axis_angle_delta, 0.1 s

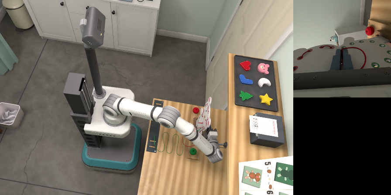R 654 -32 228, -11 96 -25, -1 -26 -97, 4. Base. Camera 239 -630 1615, 1 47 -89, 99 11 7

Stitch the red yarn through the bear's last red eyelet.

position: -0.7 -0.1 0.1; rotation: -0.26 0.10 0.96 0.2; gripper: 1.9
base: 0.0 0.0 0.0
